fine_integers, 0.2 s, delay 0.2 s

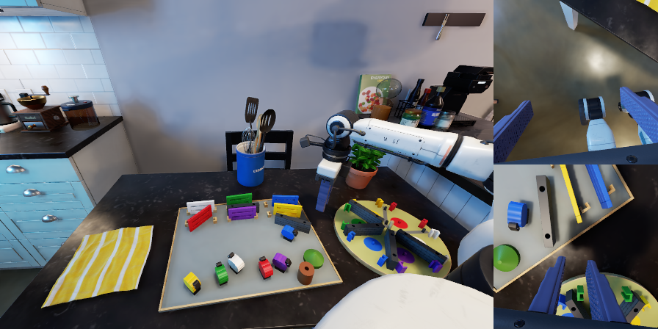R 331 -556 99, 0 -1 -100, 23 -97 1, 31. L 396 194 200, 0 0 -100, 0 -100 0, 128. Base. Head -42 31. Camera 137 -60 526, 64 -57 -51, -67 -74 0
33110,-55552,9897,31135,3569,20,3066,39573,19402,20032,31414,10,-6,12800,0,0,0,-7340,5400

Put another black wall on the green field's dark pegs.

37551,-48932,8613,30724,6546,62,3066,39586,19408,20022,31406,9,-9,12800,-1,1,0,-7335,5401
